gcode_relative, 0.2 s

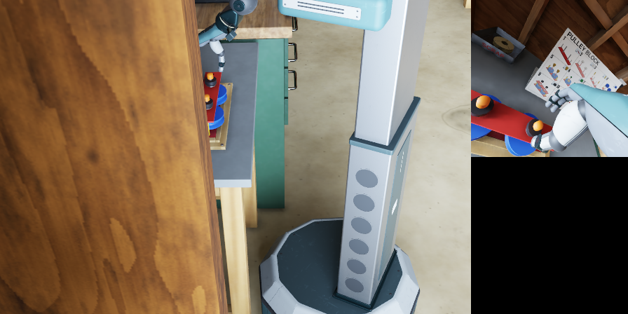R 414 75 995, -1 0 -100, 99 16 -1, 61, tips 15 9 124, 24 85 125, 6 85 126. Base. Camera -404 1300 1847, 40 -66 -63, -88 -48 -6

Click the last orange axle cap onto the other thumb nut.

G91 G1 X0.3 Y0.1 Z41.8 A0.0 B0.0 C0.0 S70.4
